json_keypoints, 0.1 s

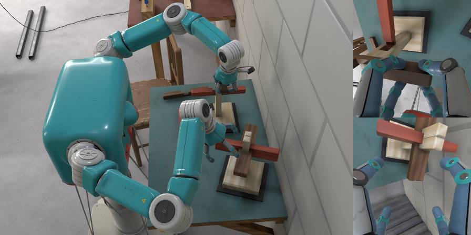R 468 -181 309, 40 10 -91, 59 -78 18, 105, tips 0 -59 123, 59 0 124, 0 59 123, -59 0 123. L 500 126 280, -7 24 -97, 72 -66 -22, 29, tips 0 22 122, 23 0 123, 0 -21 122, -21 0 122. Base. Camera 382 -905 1252, -5 67 -74, 100 -1 -8
{"right": {"points": [419.2, -192.8, 417.9, 430.6, -132.5, 297.4, 504.8, -230.2, 320.1], "thumb": [0.0, -59.2, 123.4], "index": [59.2, 0.0, 123.5], "middle": [0.0, 59.0, 123.4], "ring": [-59.2, 0.0, 123.1]}, "left": {"points": [508.4, 96.7, 396.5, 517.6, 109.5, 275.0, 482.2, 142.1, 285.7], "thumb": [0.0, 21.5, 121.8], "index": [22.7, 0.0, 122.5], "middle": [0.0, -21.2, 122.4], "ring": [-21.3, 0.0, 121.6]}, "base": [0.0, 0.0, 0.000]}

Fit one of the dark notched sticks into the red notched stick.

{"right": {"points": [419.2, -192.8, 417.9, 430.5, -132.3, 297.3, 504.9, -230.4, 320.2], "thumb": [0.0, -58.5, 123.2], "index": [58.9, 0.0, 123.3], "middle": [0.0, 58.7, 123.2], "ring": [-59.1, 0.0, 123.0]}, "left": {"points": [508.1, 96.9, 381.9, 512.1, 114.7, 262.0, 487.1, 137.7, 269.7], "thumb": [0.0, -6.7, 103.1], "index": [-18.3, 1.0, 86.5], "middle": [3.0, 16.8, 95.2], "ring": [15.7, 1.0, 95.6]}, "base": [0.1, 0.0, 0.000]}
